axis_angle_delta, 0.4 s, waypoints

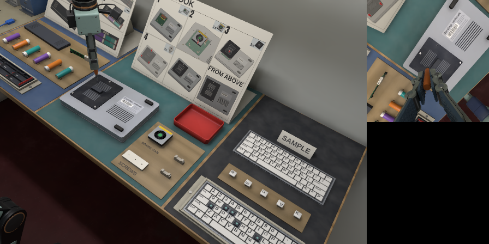R 534 56 127, 1 0 -100, -59 -80 0, 11. Base. Camera 21 -596 739, 59 35 -73, 59 -80 9

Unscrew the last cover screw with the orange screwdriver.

position: 2.2 -0.6 0.0; rotation: -0.01 0.00 -1.00 51.8; gripper: 0.6
base: 0.0 0.0 0.0
